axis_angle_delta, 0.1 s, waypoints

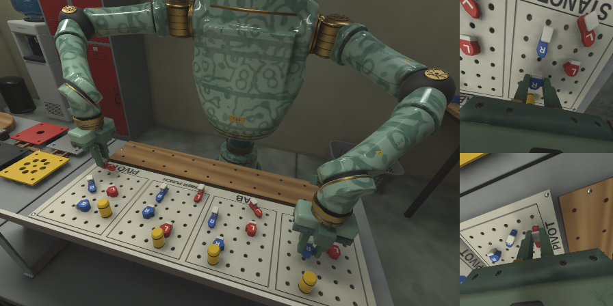R 420 -347 888, 0 1 -100, -99 10 0, 14. L 525 264 880, 0 0 -100, 1 100 0, 26. Base. Camera 853 128 1326, -80 -16 -58, -25 96 8

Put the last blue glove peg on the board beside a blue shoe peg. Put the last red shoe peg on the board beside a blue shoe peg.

right position: 0.2 -0.3 -0.4; rotation: -0.05 -0.06 1.00 5.3; gripper: 0.0
left position: 0.1 0.1 -0.6; rotation: -0.79 -0.57 0.21 0.2; gripper: 0.0
base: -0.1 0.0 0.0
